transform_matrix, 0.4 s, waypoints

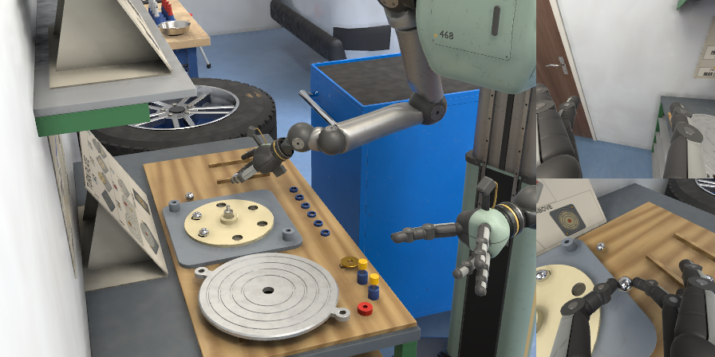R 351 -543 80, 37 -71 -60, -88 -48 3, 19, tips 0 -20 144, 23 81 144, 0 17 146, -23 84 143. L 578 262 307, 97 -21 -7, -22 -97 -11, 126, tips 0 76 145, 23 -102 129, 0 -74 147, -23 -102 129. Base. Camera 1357 813 916, -57 -69 -45, -76 65 -4
right matrix: 0.308 -0.878 0.366 0.351 -0.514 -0.477 -0.713 -0.543 0.801 0.031 -0.598 0.080; gripper: 0.019; thumb: 0.000 -0.020 0.144; index: 0.023 0.081 0.144; middle: 0.000 0.017 0.146; ring: -0.023 0.084 0.143
left matrix: 0.047 -0.220 0.974 0.578 -0.118 -0.970 -0.214 0.262 0.992 -0.105 -0.072 0.307; gripper: 0.126; thumb: 0.000 0.076 0.145; index: 0.023 -0.102 0.129; middle: 0.000 -0.074 0.147; ring: -0.023 -0.102 0.129
base: 0.000 0.000 0.000

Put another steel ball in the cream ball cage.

right matrix: 0.427 -0.705 0.566 0.408 -0.413 -0.709 -0.571 -0.519 0.804 0.010 -0.594 0.086; gripper: 0.005; thumb: 0.000 -0.006 0.140; index: 0.023 0.078 0.145; middle: 0.000 -0.003 0.137; ring: -0.023 0.088 0.140
left matrix: 0.047 -0.221 0.974 0.578 -0.120 -0.970 -0.214 0.262 0.992 -0.107 -0.072 0.308
